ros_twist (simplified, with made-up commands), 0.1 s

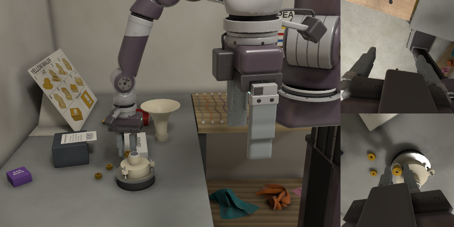R 469 -98 899, 1 1 -100, -97 25 -1, 28. L 277 461 1195, -1 0 -100, 0 -100 0, 94. Base. Camera 416 905 1399, -7 -93 -36, -100 9 -3

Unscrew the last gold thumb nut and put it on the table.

right_twist: {linear: {x: 0.007, y: -0.002, z: 0.002}, angular: {x: 0.00, y: 0.01, z: -2.22}}
right_gripper: {position: 0.028}
left_twist: {linear: {x: 0.000, y: 0.000, z: 0.000}, angular: {x: 0.00, y: 0.00, z: 0.00}}
left_gripper: {position: 0.094}
cmd_vel: {linear: {x: 0.000, y: 0.000}, angular: {z: 0.00}}
